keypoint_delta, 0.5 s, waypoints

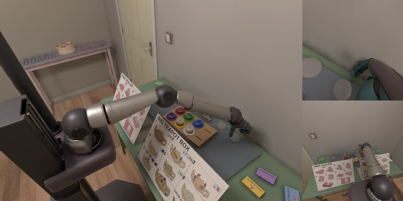R 445 758 609, 0 100 0, 91 0 42, 64, tips 15 7 124, 23 86 125, 6 87 125, -10 40 66, -21 39 59. Base. Camera 816, -4 62 78, 100 7 0

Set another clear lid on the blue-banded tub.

R501522499497500500506499502t500501500i500499500m500500500r500500500l500500499 B500500500
